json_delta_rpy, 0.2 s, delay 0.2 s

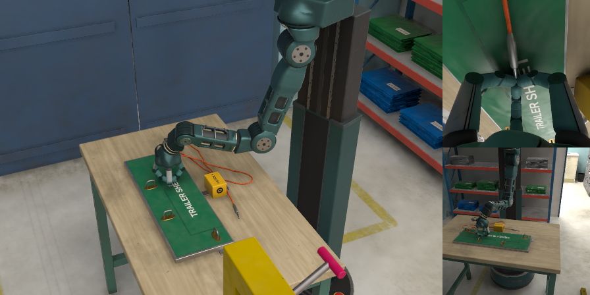R 410 -267 842, 0 -1 -100, -39 92 -1, 1, tips 0 -10 136, 9 5 136, -6 3 134. Base. Camera 1452 1102 2148, -57 -60 -56, -73 69 0

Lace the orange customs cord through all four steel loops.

{"arm": {"position": {"x": 3.6, "y": 17.4, "z": -0.2}, "rotation": {"roll": -0.1, "pitch": -0.3, "yaw": 2.5}, "grip": 0.00}}
